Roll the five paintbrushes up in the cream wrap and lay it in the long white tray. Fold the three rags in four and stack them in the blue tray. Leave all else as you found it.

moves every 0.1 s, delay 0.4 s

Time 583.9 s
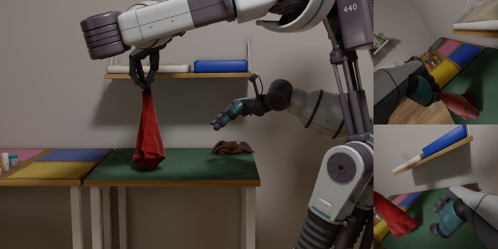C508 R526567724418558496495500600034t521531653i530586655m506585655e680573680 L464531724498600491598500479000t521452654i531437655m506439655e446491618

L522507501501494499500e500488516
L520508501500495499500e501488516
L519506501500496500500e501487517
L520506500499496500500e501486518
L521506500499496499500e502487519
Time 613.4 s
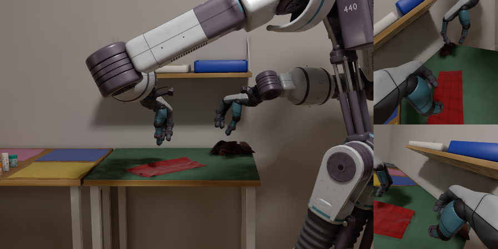C508 R535575760464592514455470584044t521526653i530590655m506590654e678534766 L478581732500600504466504406047t521476653i530408655m506408654e454513593

L501514508499513500500
L501515507500513501500
L501516506500514501500
L501516506500513500500
L501516506500512500500
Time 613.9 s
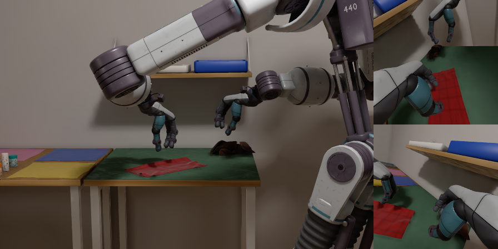C508 R535575760464592514455470584044t521526653i530590655m506590654e678534766 L479588736501600500443501418047t521476653i530408655m506408654e454515605

L501514504500510500500
L501510503500507500500
hold
L500501500
hold
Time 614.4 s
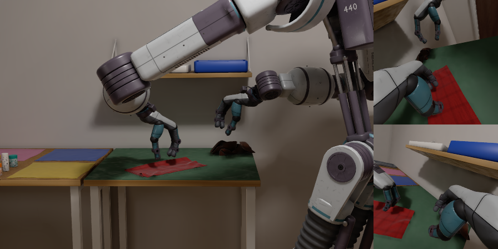C508 R535575760464592514455470584044t521526653i530590655m506590654e678534766 L480597739501600501424501435047t521476653i530408655m506408654e457520614

hold
L500503500499500501500
L500507500
L500508500
L500508499500501500500
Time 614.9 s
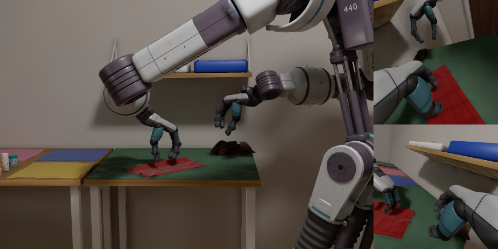C508 R535575760464592513455470584044t521526653i530590655m506590654e678534766 L480598740501600501422501438047t521476653i530408655m506408654e458521617

L500507499
L500507500
L500505500e499498502
Le498497501
hold
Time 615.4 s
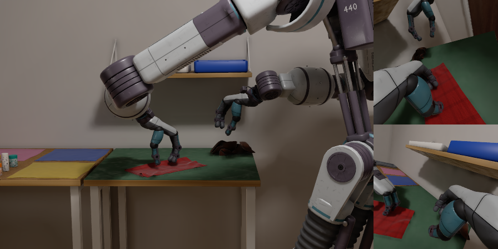C508 R535575760464592513455470584044t521526653i530590655m506590654e678534766 L479602740500600500421500439047t521476653i530408655m506408654e459522618

L500500500
hold
L500501500
L500503500
L500504500
